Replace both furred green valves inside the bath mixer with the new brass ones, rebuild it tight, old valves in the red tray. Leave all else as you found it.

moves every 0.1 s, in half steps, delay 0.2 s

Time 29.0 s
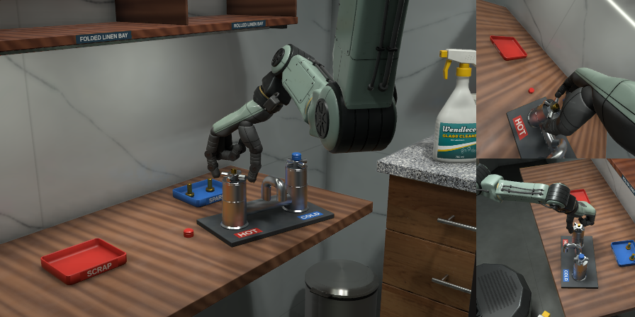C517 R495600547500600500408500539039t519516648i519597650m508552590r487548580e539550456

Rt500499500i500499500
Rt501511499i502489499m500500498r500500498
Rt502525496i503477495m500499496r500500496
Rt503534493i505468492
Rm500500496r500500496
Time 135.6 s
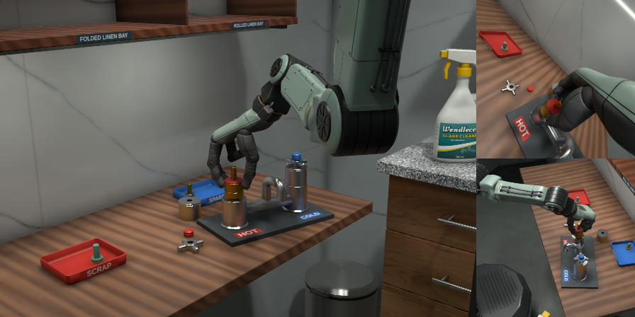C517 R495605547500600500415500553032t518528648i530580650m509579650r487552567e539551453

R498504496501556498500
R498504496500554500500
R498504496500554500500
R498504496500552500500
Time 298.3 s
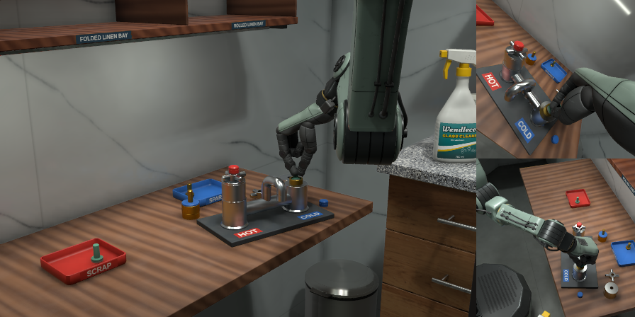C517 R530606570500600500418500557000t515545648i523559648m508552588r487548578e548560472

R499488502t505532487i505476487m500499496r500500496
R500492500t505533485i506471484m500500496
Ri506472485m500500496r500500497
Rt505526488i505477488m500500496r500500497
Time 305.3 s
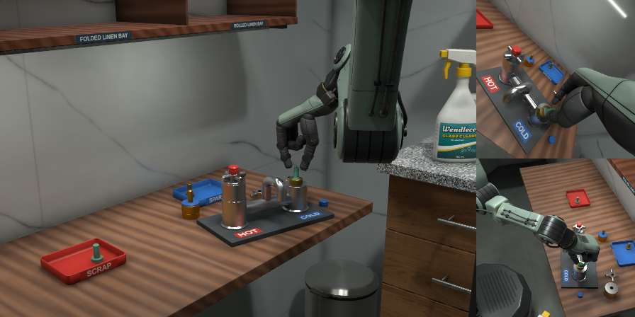C517 R531601570500600500418500557012t519535649i520579652m508553589r487548579e548560473

R502490501
hold
hold
R500500500
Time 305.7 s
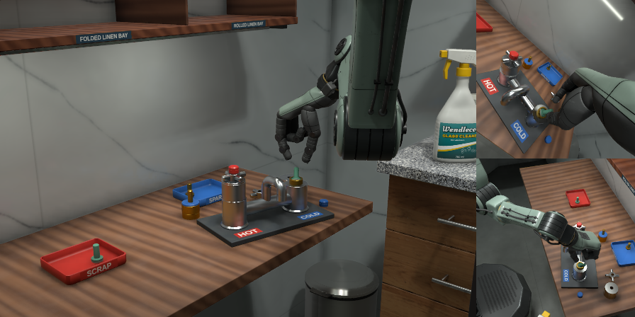C517 R531597571500600500418500557014t520533648i521579650m508553589r487548579e548559474

hold
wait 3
R499502504493502500500t500503500i500499500
R499504509484504499500t501508499i501493499m500499498r500500499
R500504514477506499500t500503500i500498500m500499500r500500501
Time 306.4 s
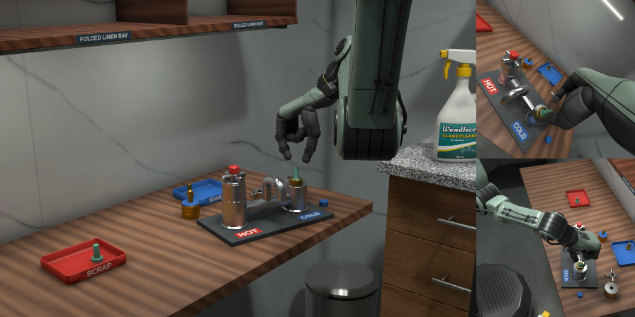C517 R531598571500600499418500558014t520533648i521579650m508553589r487548579e548559474

R502508518469508499500t500498500i500501500m500500501
R501508520468508498500r500500501
R500508519469508499500
R500508519469508499500
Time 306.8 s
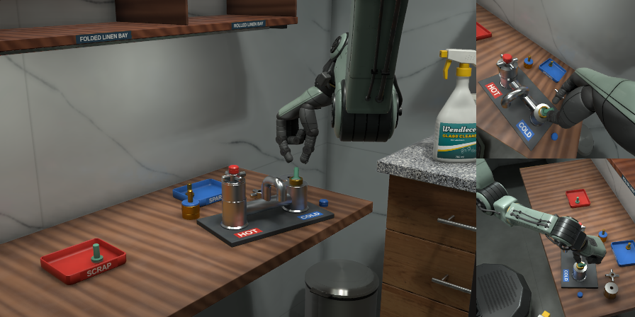C517 R531599573500598479421513560010t520536648i521577650m508552589r487548580e549554484

R502508518469508499500
R502508518471508500500
R502508516474508500500
R501506513478508497500
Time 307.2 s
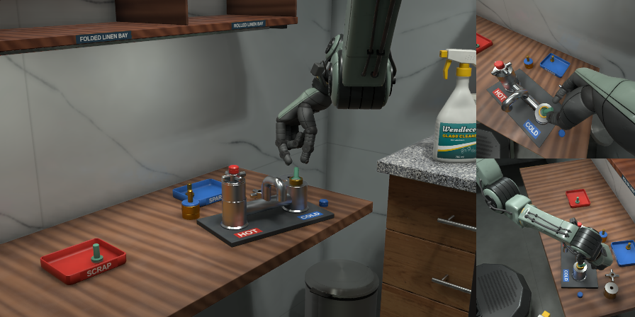C517 R531601576498590456425528560012t520534648i521578650m508553590r487548580e549544499

R501506510482506498500
R500504507488504500500
R500506500
R499508494500500500500
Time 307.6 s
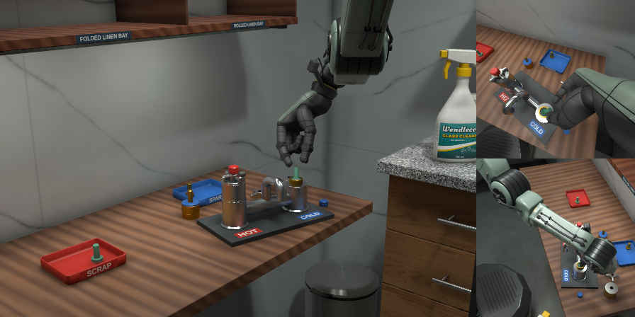C517 R531602578496581442428538558012t520534648i521578650m508553590r487548580e550531512

R499512490
R499512490
R500514488
R499514490
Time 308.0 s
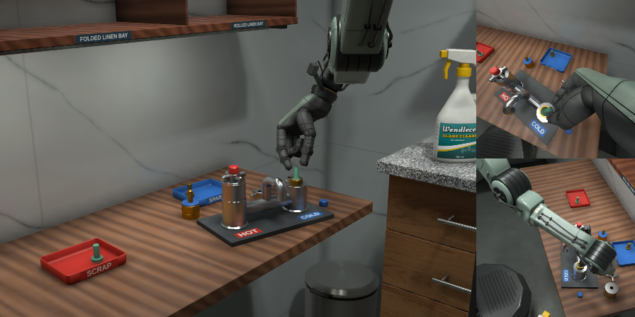C517 R531604577496581441428539558012t520534648i521578650m508553590r487548580e551529513

R500510493
R499506494
hold
hold
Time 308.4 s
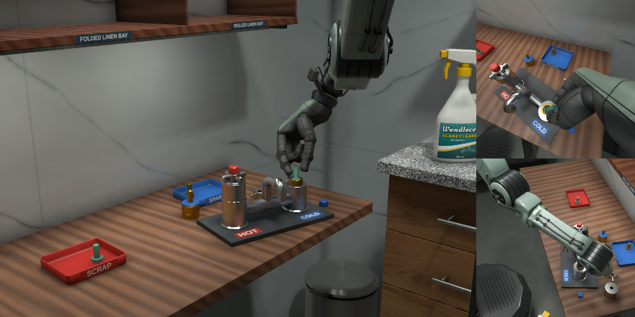C517 R531607575496581441428539558012t520534648i521578650m508553590r487548580e550532511

hold
Rt500503500i500498500
Rt500505500i500497500
Ri500497500
Rt500504500i500496500
Rt500503500
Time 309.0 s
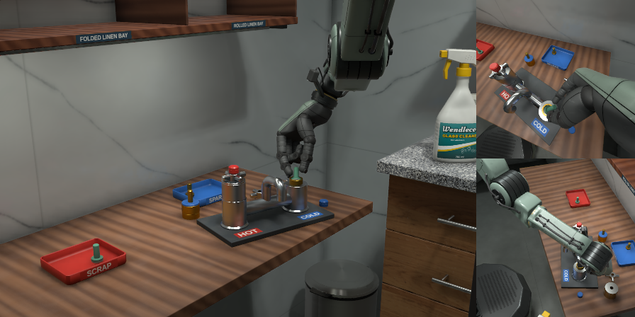C517 R531607575496581441428539558008t520537648i521576650m508553590r487548580e550532511

Rt499503500i500496500
Rt499503500i500496500
Rt500501500
Rt500499500i500496500
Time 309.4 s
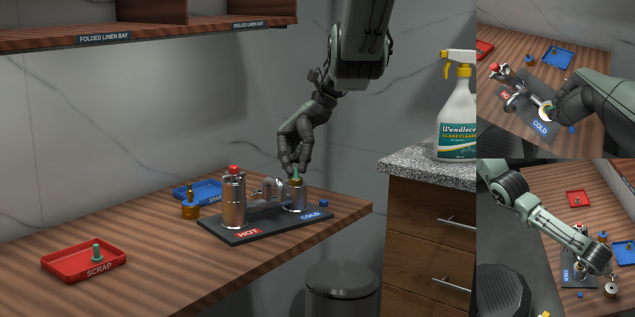C517 R531607575496581441428539558003t519541649i521572650m508553590r487548580e550532511

Rt500501500i500499500
R500500500t501507498i501494498m500500498r500500498
Rt501514496i502488495m500499496r500500496
Rt502518494i503484494
Rm500500496r500500496
Rm500500496r500500497
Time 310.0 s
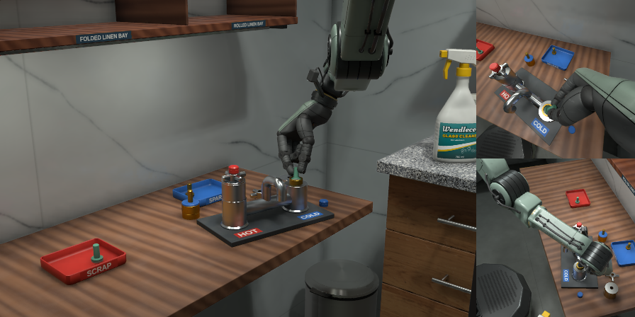C517 R531607575496581441428539558000t520542648i522568650m508553588r487548578e550532511

Rm500500496r500500497
Rm500500496r500500497
Rm500500496r500501497
hold
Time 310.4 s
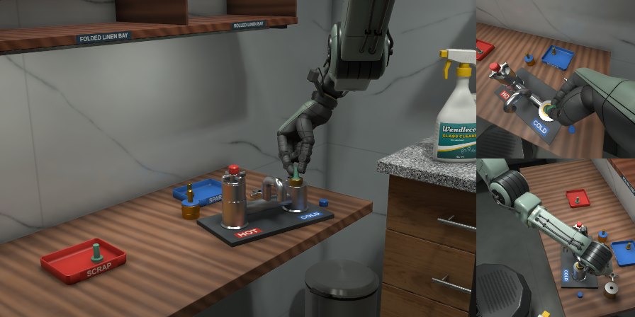C517 R531607575496581441428539558000t519543648i522568650m508552583r487548574e550533511

R500498500m500500496r500501497
R500494500
R500490500
R499484502m500502499r500501498
